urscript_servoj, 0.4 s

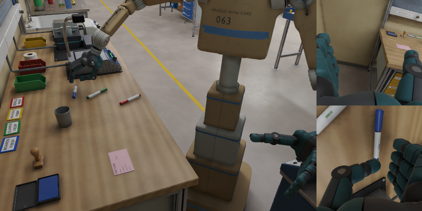R joints -29 74 89 49 -44 62, 296 -764 60, 28 -38 -88, 51 -72 48, 24, tips 0 11 166, 43 61 183, 14 61 183, -14 61 183, -43 61 183. L joints 10 28 72 119 -49 7, 626 268 149, 73 -68 -7, -65 -72 22, 156, tips 0 97 180, 43 -93 183, 14 -93 183, -14 -93 183, -43 -93 183. Torso joints 678. Camera 1310 176 721, -77 -35 -54, -42 91 0
servoj([-0.5118, 1.2962, 1.5569, 0.8511, -0.7624, 1.0760]) # right
rq_move(216) # right
set_thumb([0.000, 0.011, 0.166]) # right
set_index([0.043, 0.061, 0.183]) # right
set_middle([0.014, 0.061, 0.183]) # right
set_ring([-0.014, 0.061, 0.183]) # right
set_little([-0.043, 0.061, 0.183]) # right
servoj([0.1664, 0.4858, 1.2504, 2.0768, -0.8496, 0.1170]) # left
rq_move(0) # left
set_thumb([0.000, 0.097, 0.180]) # left
set_index([0.043, -0.093, 0.183]) # left
set_middle([0.014, -0.093, 0.183]) # left
set_ring([-0.014, -0.093, 0.183]) # left
set_little([-0.043, -0.093, 0.183]) # left
set_torso([0.678])

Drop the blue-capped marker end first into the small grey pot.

servoj([-0.4886, 1.2673, 1.5334, 0.8579, -0.7782, 1.0346]) # right
set_thumb([0.000, 0.011, 0.165]) # right
set_index([0.043, 0.061, 0.184]) # right
set_middle([0.014, 0.061, 0.184]) # right
set_ring([-0.014, 0.061, 0.184]) # right
set_little([-0.043, 0.061, 0.184]) # right
servoj([0.1663, 0.4863, 1.2500, 2.0780, -0.8497, 0.1164]) # left
